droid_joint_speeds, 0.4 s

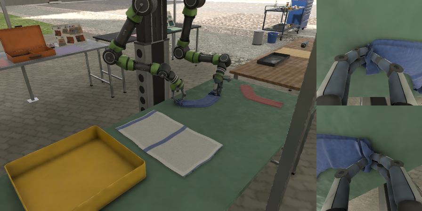R joints -33 -44 126 19 -39 153, 225 -94 20, 7 8 -99, -64 -76 -10, 3, tips 0 -11 146, 12 10 147, -12 8 148. L joints 12 -20 113 46 -94 90, 342 179 18, 2 -10 -99, 15 -98 10, 2, tips 0 9 145, 12 -11 147, -12 -9 147. Torso joints 675. Base. Camera 1119 -1115 705, -65 60 -47, 69 72 -3

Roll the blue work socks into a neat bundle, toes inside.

[-0.15, 0.70, 0.17, -0.22, -1.21, 0.13, 1.00, 0.000, 0.047, -0.027, 0.000, -0.041, -0.017, 0.000, -0.033, -0.019, 0.00, 0.00, 0.00, 0.00, 0.00, 0.00, 1.00, 0.000, -0.055, -0.032, 0.000, 0.045, -0.022, 0.000, 0.036, -0.021, 0.001, 0.000, 0.000, 0.000]
